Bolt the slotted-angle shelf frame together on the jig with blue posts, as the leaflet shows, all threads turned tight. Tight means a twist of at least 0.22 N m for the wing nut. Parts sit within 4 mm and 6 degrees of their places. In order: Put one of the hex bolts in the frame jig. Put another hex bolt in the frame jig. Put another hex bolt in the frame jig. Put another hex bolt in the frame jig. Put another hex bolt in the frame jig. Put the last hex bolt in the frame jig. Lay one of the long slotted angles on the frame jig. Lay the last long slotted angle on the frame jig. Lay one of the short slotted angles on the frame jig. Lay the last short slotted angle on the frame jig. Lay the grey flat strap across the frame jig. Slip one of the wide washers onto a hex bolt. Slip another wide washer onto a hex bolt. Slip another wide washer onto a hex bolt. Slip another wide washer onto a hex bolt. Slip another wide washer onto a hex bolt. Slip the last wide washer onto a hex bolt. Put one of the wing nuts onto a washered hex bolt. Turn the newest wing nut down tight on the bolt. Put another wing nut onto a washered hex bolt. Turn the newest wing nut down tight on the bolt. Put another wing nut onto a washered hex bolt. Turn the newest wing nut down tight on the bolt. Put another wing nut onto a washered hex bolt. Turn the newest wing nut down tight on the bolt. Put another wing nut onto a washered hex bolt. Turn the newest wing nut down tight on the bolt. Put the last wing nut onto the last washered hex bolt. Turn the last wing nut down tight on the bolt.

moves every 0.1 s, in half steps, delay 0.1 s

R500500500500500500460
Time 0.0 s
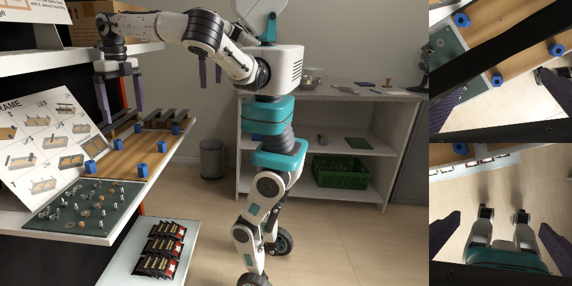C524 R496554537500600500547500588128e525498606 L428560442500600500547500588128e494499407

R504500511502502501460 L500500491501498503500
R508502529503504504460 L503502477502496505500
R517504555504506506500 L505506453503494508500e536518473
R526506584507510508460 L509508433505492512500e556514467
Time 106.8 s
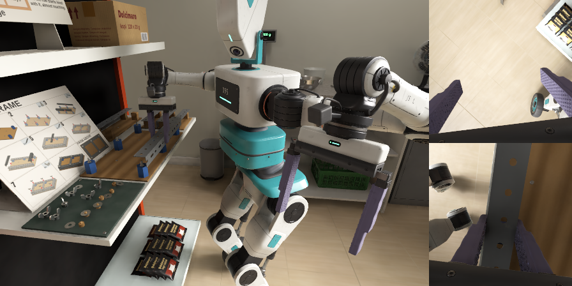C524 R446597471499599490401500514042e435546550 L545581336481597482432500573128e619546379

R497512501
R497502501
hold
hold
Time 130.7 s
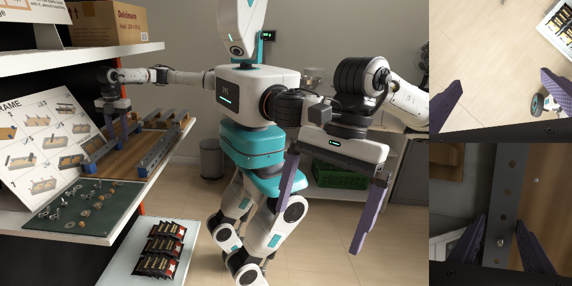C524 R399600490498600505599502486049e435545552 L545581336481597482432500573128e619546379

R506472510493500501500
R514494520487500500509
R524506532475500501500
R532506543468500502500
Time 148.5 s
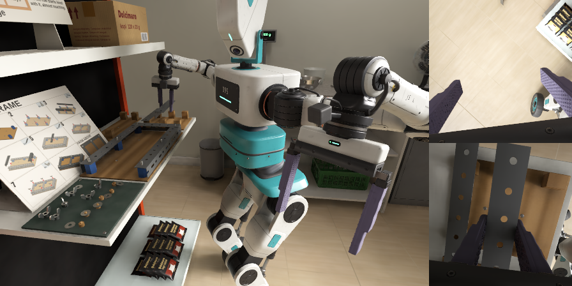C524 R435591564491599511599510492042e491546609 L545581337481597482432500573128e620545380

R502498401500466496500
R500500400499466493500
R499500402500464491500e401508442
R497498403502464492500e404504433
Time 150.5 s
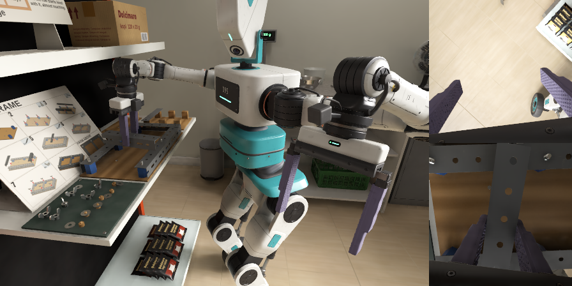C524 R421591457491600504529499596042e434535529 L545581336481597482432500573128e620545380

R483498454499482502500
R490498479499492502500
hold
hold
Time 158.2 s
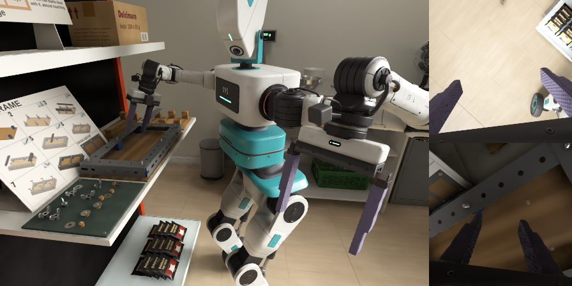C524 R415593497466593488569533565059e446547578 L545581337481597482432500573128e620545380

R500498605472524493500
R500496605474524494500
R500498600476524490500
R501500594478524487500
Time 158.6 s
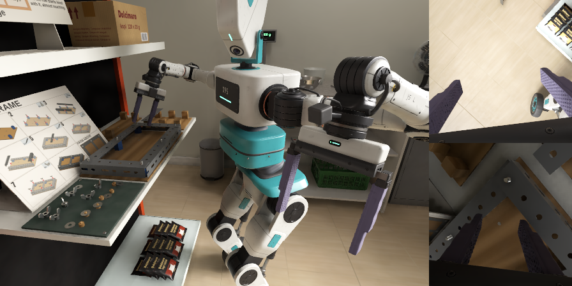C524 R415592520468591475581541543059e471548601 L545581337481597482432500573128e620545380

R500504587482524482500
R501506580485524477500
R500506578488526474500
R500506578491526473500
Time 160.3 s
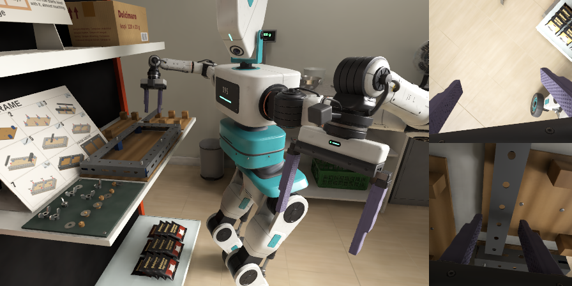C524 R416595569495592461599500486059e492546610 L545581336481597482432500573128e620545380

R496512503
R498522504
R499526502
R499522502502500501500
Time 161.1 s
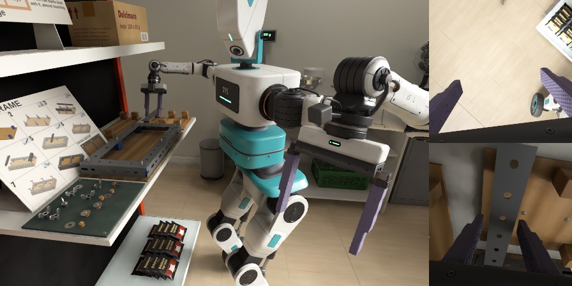C524 R415601569494592462599500486055e493546610 L545581336481597482432500573128e620545380

R500500500500500500460
R500500500500500500460
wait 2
R500500500500500500463
R500498500
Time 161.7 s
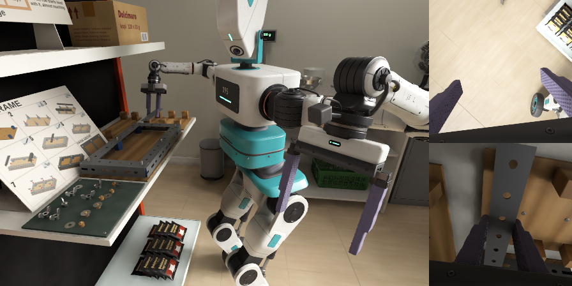C524 R415601569494592462599500486037e493546610 L545581336481597482432500573128e620545380

R500490500
R500480500
R501464498
R501450494500496500500
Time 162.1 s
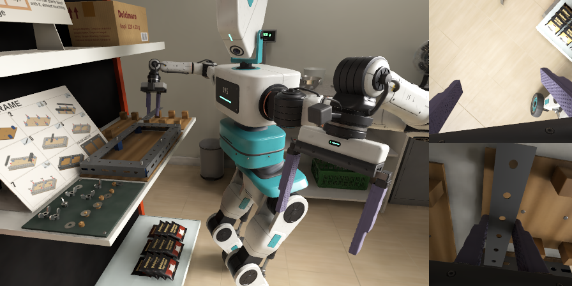C524 R416599570495592462599500486037e492546610 L545581337481597482432500573128e620545380

R502456479500488500500
R503472462498478499500
R508488448498470499500
R509496440500466500500
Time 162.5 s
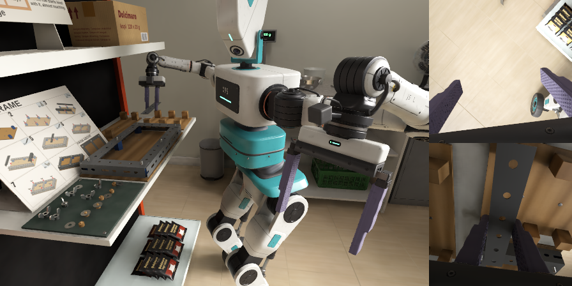C524 R416591565498592462600500495037e488546609 L545581336481597482432500573128e620545380

R509500436500462500500
R509500436500462500500
R509500437500464500500
R509500437498464499500
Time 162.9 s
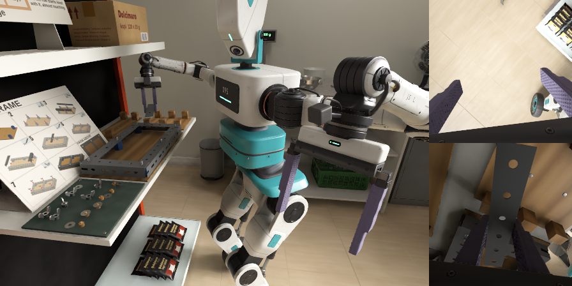C524 R418590551509592463597500522037e479548605 L545581336481597482432500573128e620545380

R509500437498464499500e451504473
R510500438500464500500e452500470 Le499496502
R509500437500462500500e451502469
R508500439500462500500e448504465
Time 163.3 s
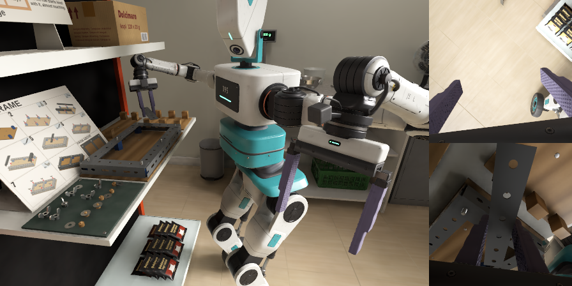C524 R420590538519592466588500548037e468549599 L545581336481596482432500573128e620544380

R508500439500464500500e449504459
R509498437498464499500e450502457
R510500438498464499500
R508500439500464500500
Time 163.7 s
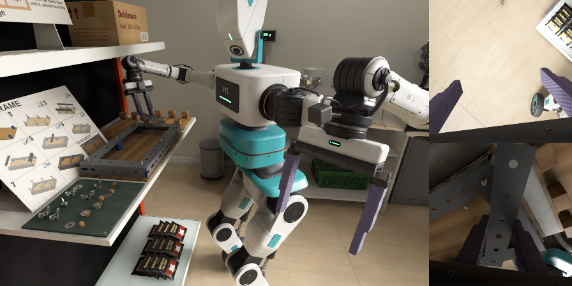C524 R422590524528592473570499571037e457550590 L545581337481597482432500573128e620545380

R508500439500464500500
R509498437499464502500
R509500437499464502500e458494441
R508500439500464500500e463480439 Le500502500
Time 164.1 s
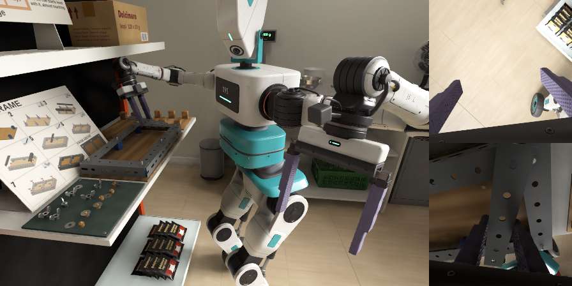C524 R424590511534592482548500588037e447550578 L545581336481597482432500573128e620545380

R508500439500464500500e467472437
R507498441498466499500e475466443
R506498456498472499500e481474453
R503500470499482502500e490482471
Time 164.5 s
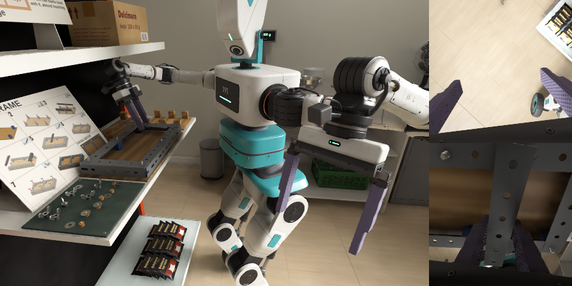C524 R425591497538592492523499597037e439545565 L545581336481597482432500573128e620545380

R503500486499492502500
hold
hold
hold
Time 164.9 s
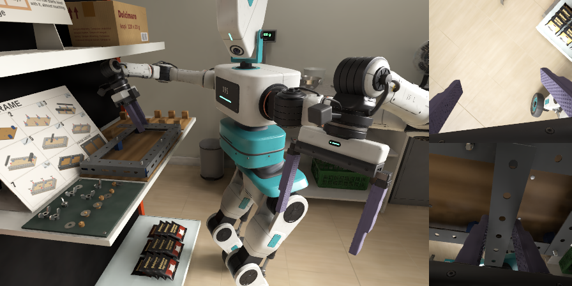C524 R426591494538592495514500599037e438542561 L545581336481597482432500573128e620545380

R496500485
R494500466
R491504446
R491510437
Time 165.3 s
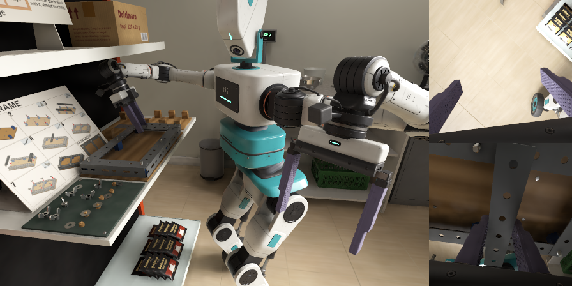C524 R425591490539592495514500599037e437542557 L545581337481597482432500573128e620545380

R494522453
R496532476
R499526493
R500516500
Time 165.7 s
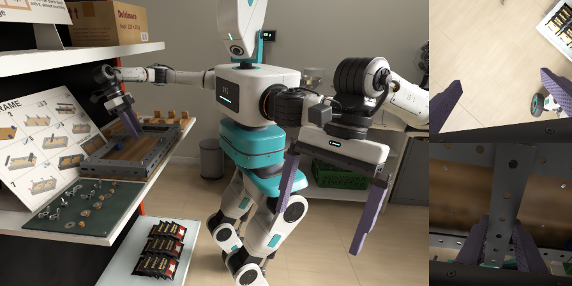C524 R424595480539592495514500599037e434544549 L545581336481597482432500573128e620545380

R500506500502498501500
hold
R500498500500500500500
hold
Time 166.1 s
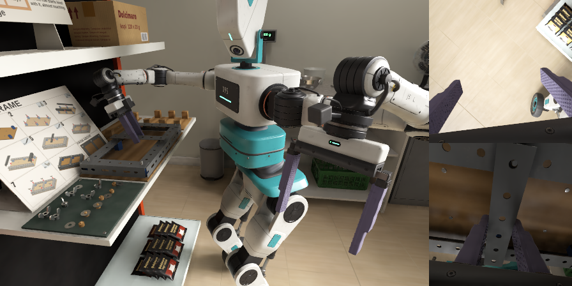C524 R424597480538592496513499599037e434545548 L545581336481597482432500573128e620545380

hold
R500502500
R500504500
R500508500
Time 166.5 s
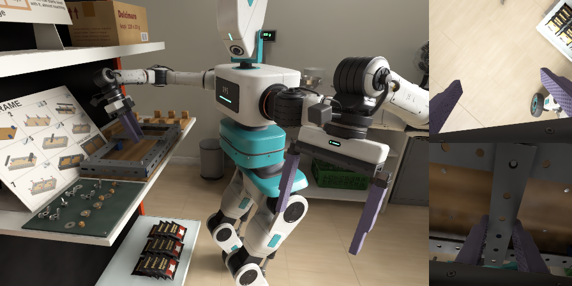C524 R424597480538592495514500599037e434545548 L545581336481597482432500573128e620545380

R500510500
R500510500
R500510500
R500510500
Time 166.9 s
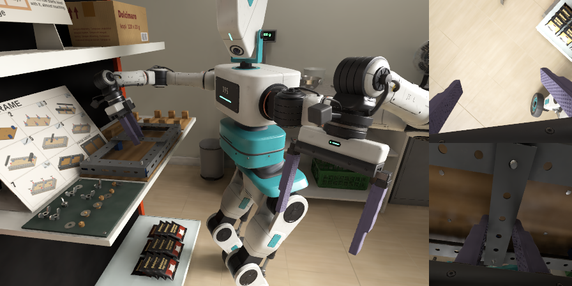C524 R424600480538592495514499599037e434546549 L545581336481597482432500573128e620545380

R499510502
R499508502
R500506500
hold
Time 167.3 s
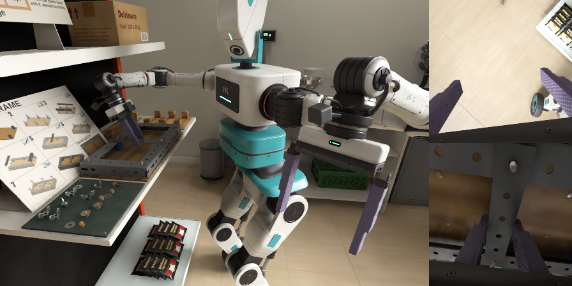C524 R424601480538592495514500599037e434547549 L545581336481597482432500573128e620545380

hold
R500500500
hold
hold
hold
R500500500500500500519
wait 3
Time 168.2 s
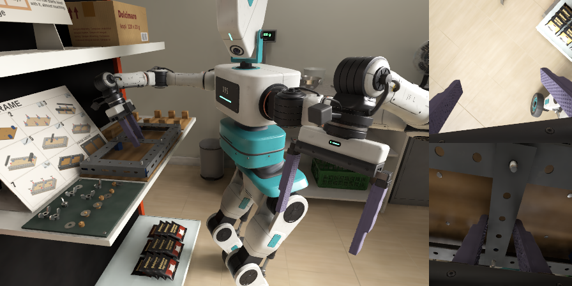C524 R424601480538592495514500599051e434547549 L545581336481597482432500573128e620545380

hold
hold
R500494500
R500476500
R502462501
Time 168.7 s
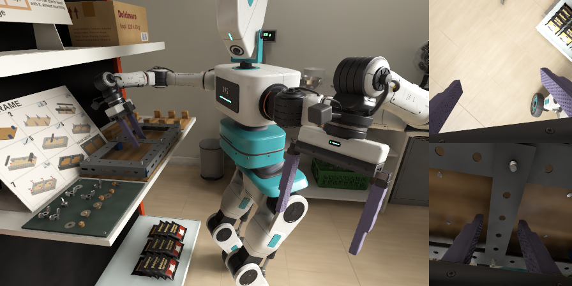C524 R424600480538592495514500599056e434547549 L545581336481597482432500573128e620545380

R510470503
R522482509
R545488522
R565490536
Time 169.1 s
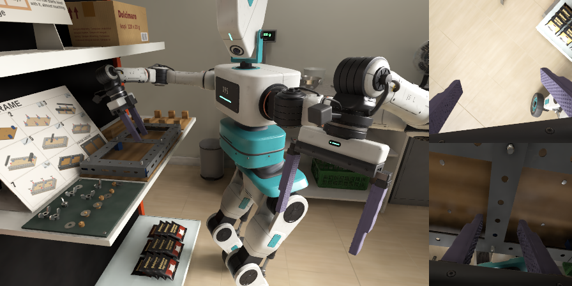C524 R427594482538592495514500599056e435544550 L545581336481597482432500573128e620545380

R576494549
R579498557
R576500562e534498577
R571500568
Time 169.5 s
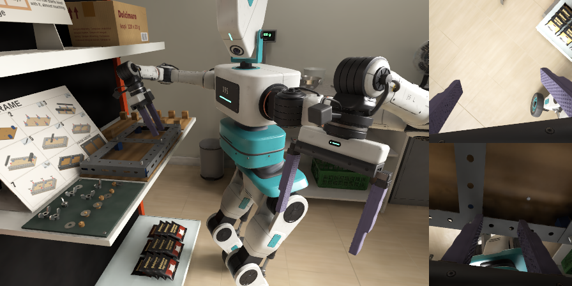C524 R443593493537593495514500599056e439545565 L545581336481597482432500573128e620545380

R564494574
R557486579502500501500
R548478584502500505500
R541472585501500507500
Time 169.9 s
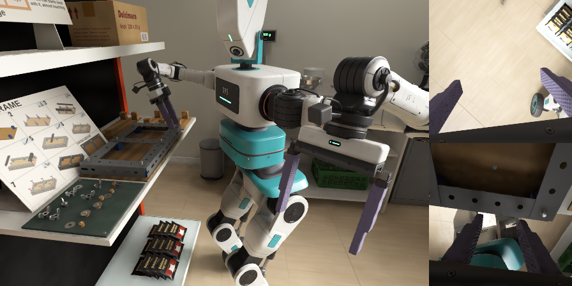C524 R457592509536593495514500599056e449545581 L545581336481597482432500573128e620545380

R534470586501498507500
R527472580502498505500
R516478562503500504500
R509486540503500504500
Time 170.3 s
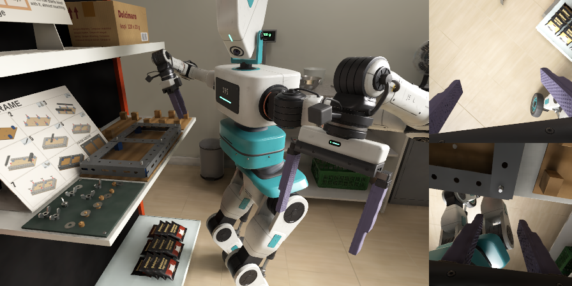C524 R464586526530595495514501599056e464545596 L545581337481597482432500573128e620545380

hold
R500498504
hold
hold
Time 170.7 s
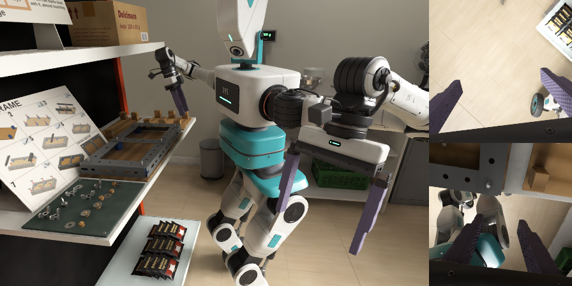C524 R464584530529596496514500599056e468545599 L545581336481597482432500573128e620545380

B500500499
B500500493
R500500500 B500500483
B500500473
L497500501 B500500463
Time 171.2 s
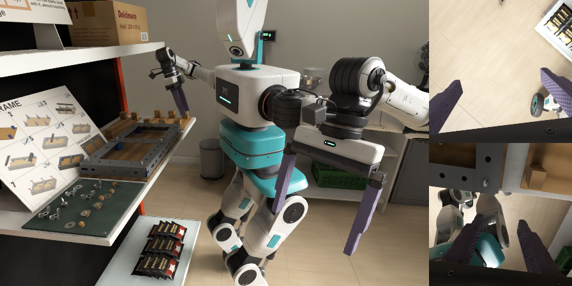C524 R466584532529596496516500599056e471545601 L542581336480597483434500575128e617545378

R502500501 B500500453
B500500445
B500500438
R499500502 L498500499 B500500432
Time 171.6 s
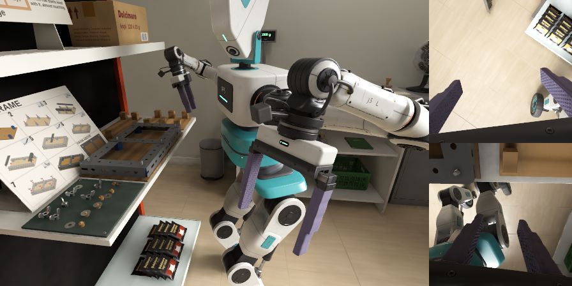C524 R473584542528596492529500596056e488545610 L521581338478597486445500583128e602545369

B500500427
B500500423
B500500421
B500500421
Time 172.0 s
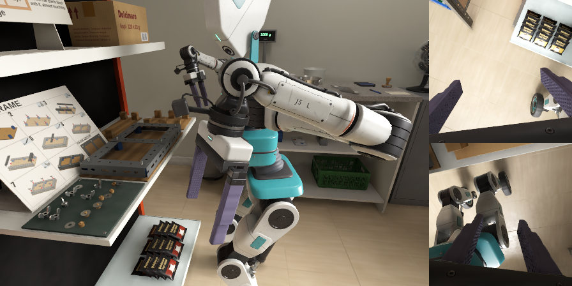C524 R488584556526596486550500587056e517546619 L490581347476597491464500593128e576545359

B500500422
B500500423
B500500427
B500500432
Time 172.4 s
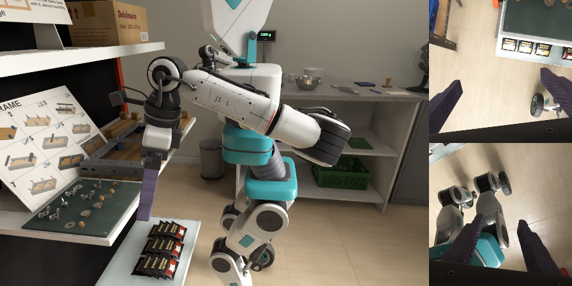C524 R507584568521596480569500572056e550546622 L459581363474597497487500599128e545545355

B500500438
B500500445
B500500454
B500500463
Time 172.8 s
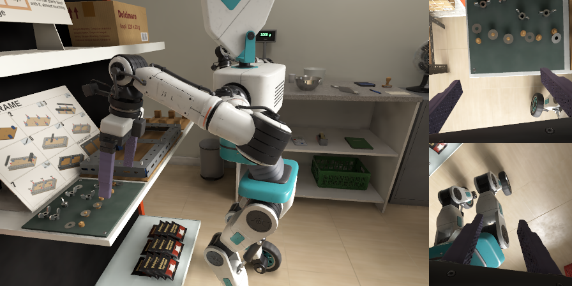C524 R524584573517596476582500558056e577546618 L438581382474597502507500600128e521545357

L503500499 B500500473
R498500499 B500500483
L502500496
hold
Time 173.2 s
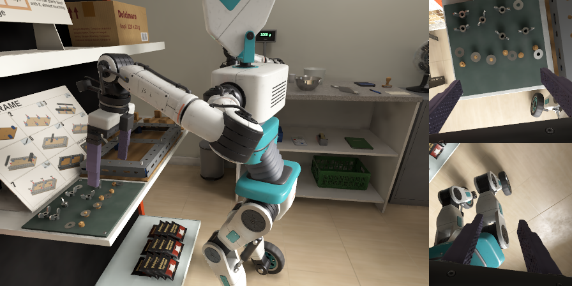C524 R532584575515596475586500551056e588546615 L430581392474597504515500599128e510545360

hold
hold
hold
L498504499501494498500
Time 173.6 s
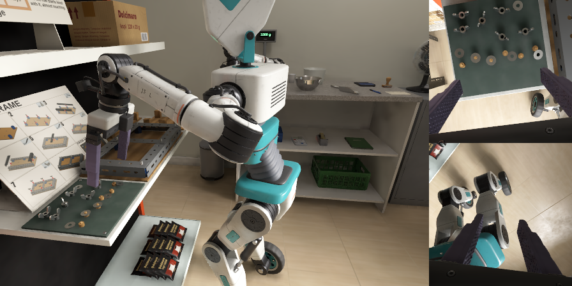C524 R532584574515596475586500551056e588545615 L430581391474597504515500599128e510545360

L496510498499488497460
L492516498498480495460
L488520496499472493460
L487524496500468491500
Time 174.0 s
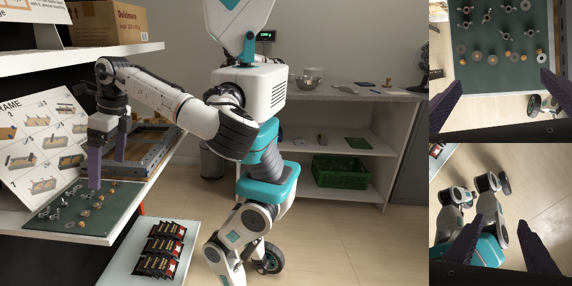C524 R532584574515596475586500551056e588545615 L429584391477597501504500600128e509544360

L487526496501468489460
L487524496502468492460
L487524496502466492460
L487524496502466492460
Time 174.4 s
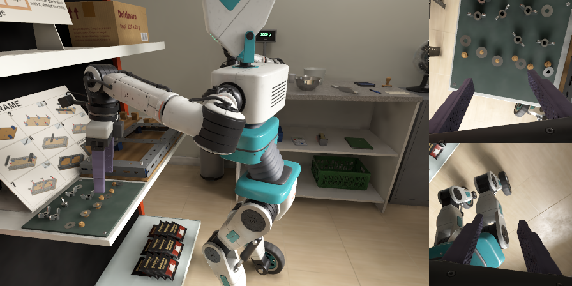C524 R532584574515596475586500551056e588545615 L426589390484599497479500598082e503541360

L487524496504468493461
L488524496504468493500e475504501
L488524496504468491500
L487524496504468491500
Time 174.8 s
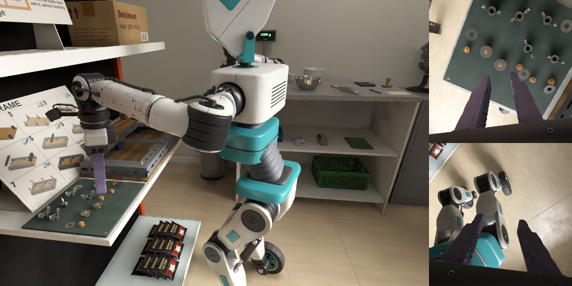C524 R532584574515596475586500551056e588545615 L423594389491600496455500589032e497540360

L487526496504468493500
L487524496505468494500
L488522496505470494500
L492518498504478495500
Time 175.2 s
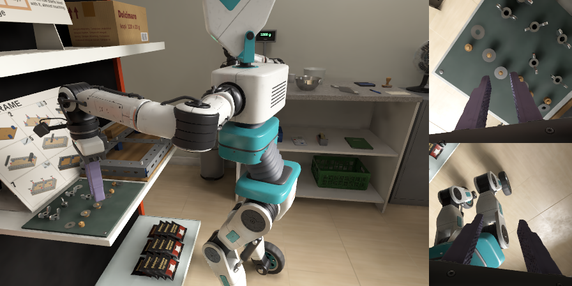C524 R532584574515596475586500551056e588546615 L420600388498600499435500576032e491540361

L494512499503486499500
hold
L498502499500498500500
hold
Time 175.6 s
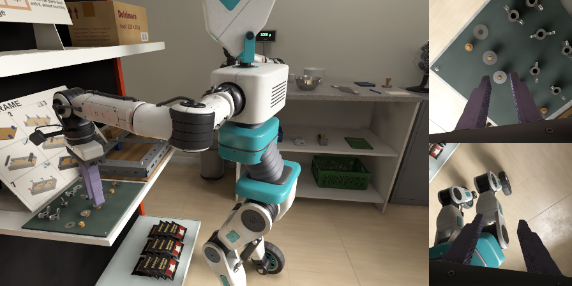C524 R532584574515596475586500550056e588546615 L419602388500600500428500569032e489540361

hold
L501504498
L501510498
L503518499
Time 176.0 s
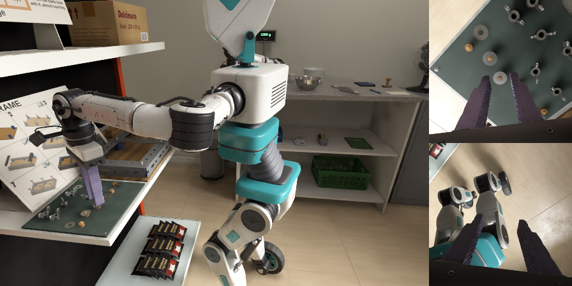C524 R532584574515596475586500551056e588546615 L419603388500600500428500569032e489540361

L503520499
L500516500
L500510500
hold
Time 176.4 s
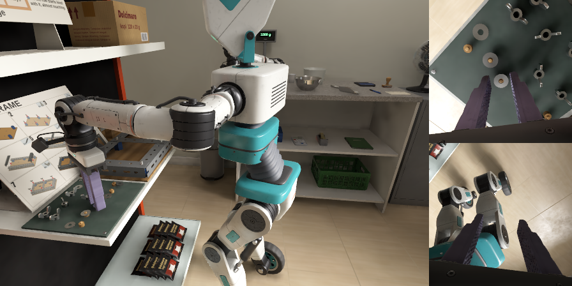C524 R532584574515596475586500551056e588546615 L419606388500600500428500569032e490540361

L500502500
L500500500500500500468
hold
L500500500
hold
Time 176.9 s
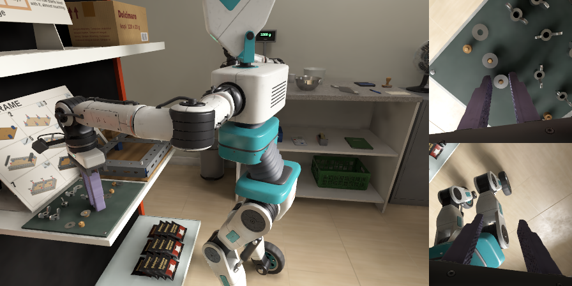C524 R532584574515596475586500551056e588545615 L419607388500600500428500569023e490540361

L500498500
L500488500
L498480504
L498482517501502503500
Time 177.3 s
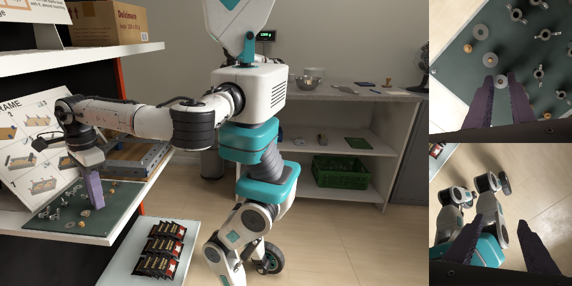C524 R532584574515596475586500551056e588546615 L419605388500600500428500569023e490540361

L496490536499504506500
L491492564501506512500e488510501
L489488590502508514500e479516501
L489478599503510517500
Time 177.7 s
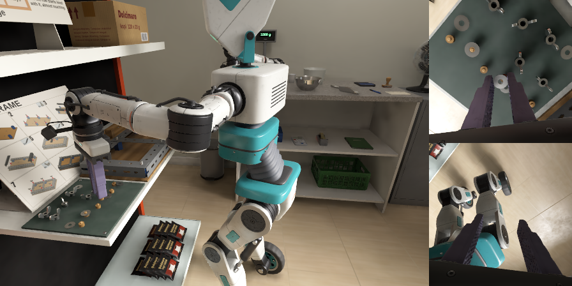C524 R532584574515596475586500551056e588546615 L418603398493600500431495572023e488541361

L487470598503510517500
L488472601502510514500
L487478603502512514500
L487486603500512513500
